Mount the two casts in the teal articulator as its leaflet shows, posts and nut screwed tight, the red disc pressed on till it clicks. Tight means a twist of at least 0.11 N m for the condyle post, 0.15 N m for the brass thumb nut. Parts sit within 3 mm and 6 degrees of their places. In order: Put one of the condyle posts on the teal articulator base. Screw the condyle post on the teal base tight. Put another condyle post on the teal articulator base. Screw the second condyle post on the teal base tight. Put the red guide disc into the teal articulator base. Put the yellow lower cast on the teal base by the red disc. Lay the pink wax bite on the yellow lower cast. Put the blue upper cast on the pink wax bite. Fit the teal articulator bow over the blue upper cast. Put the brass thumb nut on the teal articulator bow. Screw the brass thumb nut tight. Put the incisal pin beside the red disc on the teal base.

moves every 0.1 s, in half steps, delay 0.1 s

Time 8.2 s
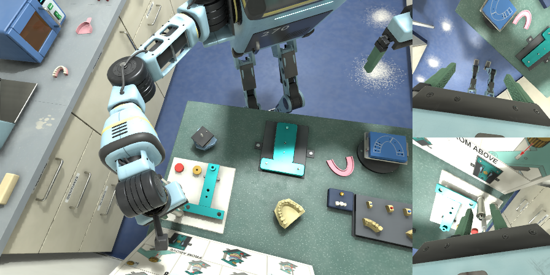C565 R452665272499600500411499454039e433622345 L591633349500600499403500475110e655600386

R500500500500500500473
R500500500
hold
hold
hold
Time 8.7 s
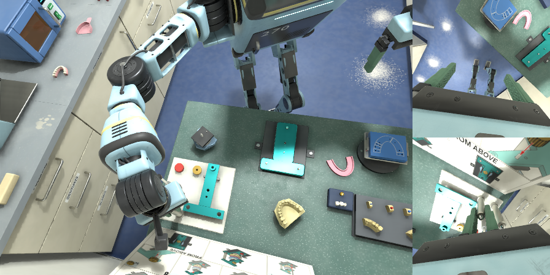C565 R452665272499600500411499454017e433622345 L591633349500600499403500475110e655600386

hold
R500500500501500498493
R500500500500500500504
R500500500500500500500
hold
hold
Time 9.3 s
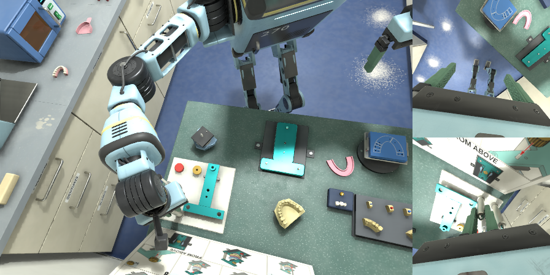C565 R452665272499600500411500454017e433622345 L591633349500600499403500475110e655600386

hold
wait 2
R500486500
R502472501
R506460501
R515456506
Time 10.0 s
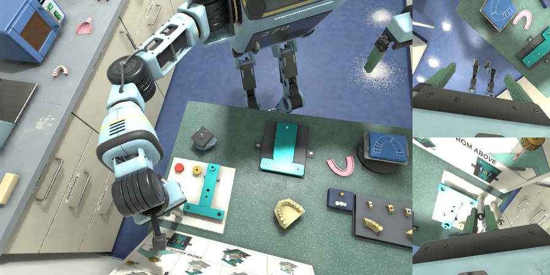C565 R452661272499600500411500454017e433621345 L591633349500600499403500475110e655600386

R542466514500504500500
R573480525500508500500e504486500
R598492534500510500500
R612494537501512498500
R618496538501514498500
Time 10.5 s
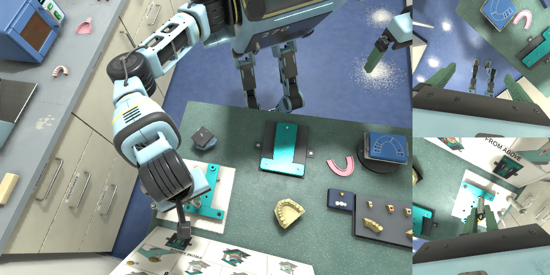C565 R473655279499600500408499461017e436618344 L591633349500600499403500475110e655601386

R617498540501516498500e531492481
R617498540501518498500e536490481
R617498540501518498500e544488479
R617500540500518500500e552490476
R617496537500518500500e559492476
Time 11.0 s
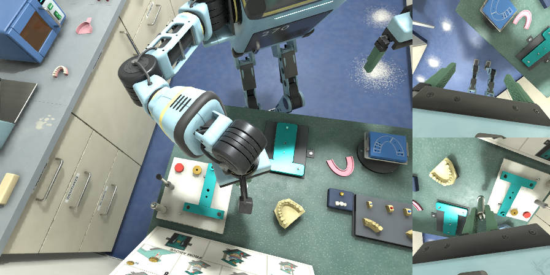C565 R501655288499600500403499474017e444616340 L591634350500600499403500475110e655600386

R617496537501516498500e565488477
R616498539501514498500e572488478
R606498536501512498500e570492482
R589504529501508498500e562492487
R560510520500504500500e541498493
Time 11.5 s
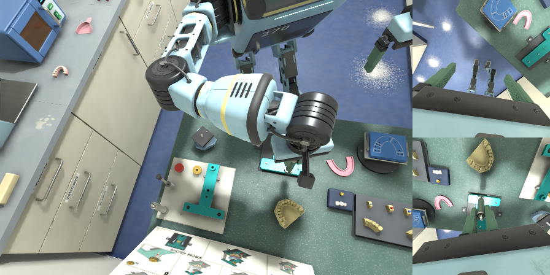C565 R531654298500600500401500488017e462613334 L591633350500600499403500475110e655600386

R533512511500502500500
R511510504
R502504501
hold
hold
hold
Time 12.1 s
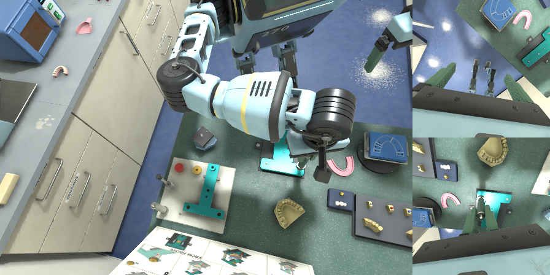C565 R537656301500600500401500489017e468613333 L591633349500600499403500475110e655600386

R500504500
R500508500
R500510500
R498510499
R498512499
R500512500499500502500
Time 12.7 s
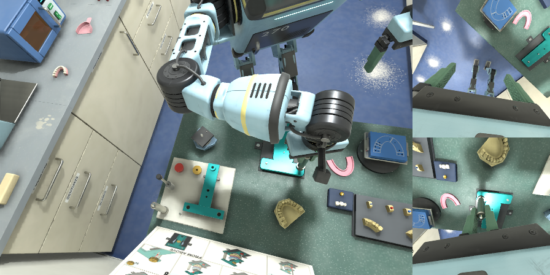C565 R537659300500600500401500489017e468615332 L591633349500600499403500475110e655600386

R500510500
R500508500
R500508500
R500508500
R500508500
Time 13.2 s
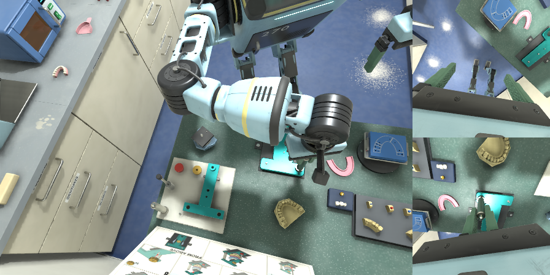C565 R537661300499600500401499489017e468616332 L591633349500600499403500475110e655600386

R500508500
hold
hold
R500504500501546498500
R500502500501592498500e496492503
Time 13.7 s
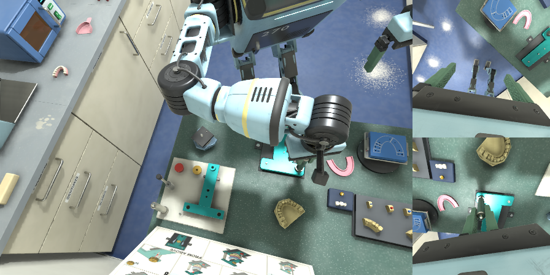C565 R537662301499600500400499492017e468616332 L591633350500600499403500475110e655600386

R500502500501610498500
R500502500501610498500
R500502500501608498500e499490502
R500502500501610498500
R500502500501610498500
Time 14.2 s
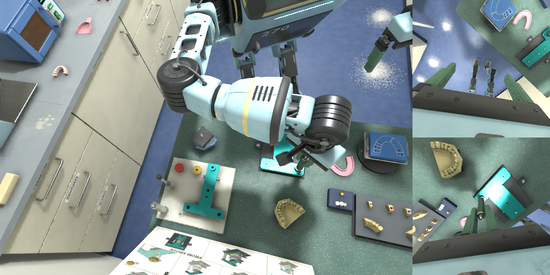C565 R537662300499600500440500580017e468614333 L591633350500600499403500475110e655600386

R499502502501602498500e499492502
R499502502501564498500
R499502502501524498500
hold
hold
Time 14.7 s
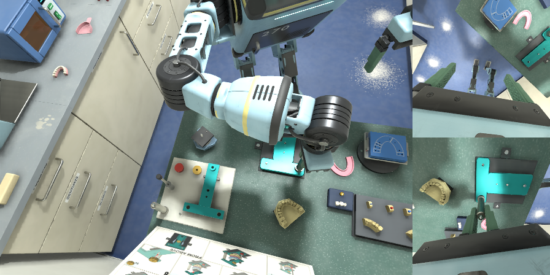C565 R537662300500600500495500600017e468612333 L591633349500600499403500475110e655600386

R500500500500500500500
hold
hold
hold
R500500500500500500511
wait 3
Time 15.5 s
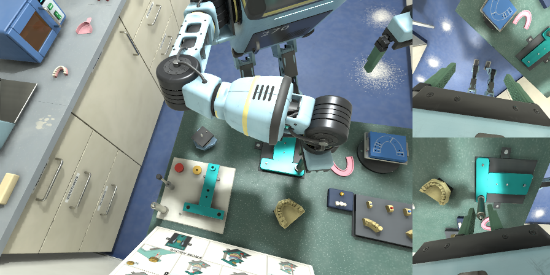C565 R537662300500600500496500600028e468612333 L591633349500600499403500475110e655600386

R500500500500496500500
R499500502500462500500
R498500503500420500500
R497500501500396500500e498506499
R498498499500388500500
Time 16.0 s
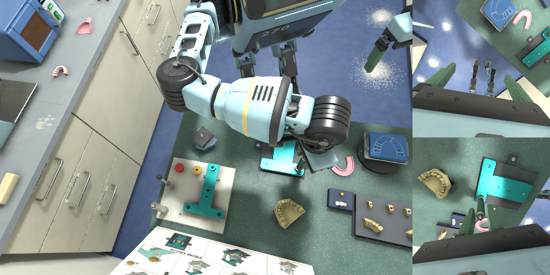C565 R537662301500600500467500595028e468613333 L591633350500600499403500475110e655600386

R498498499499386502500
R498502499499386502500
R498502499499386502500e497504501
R498500499500386500500
R500498500499386502500
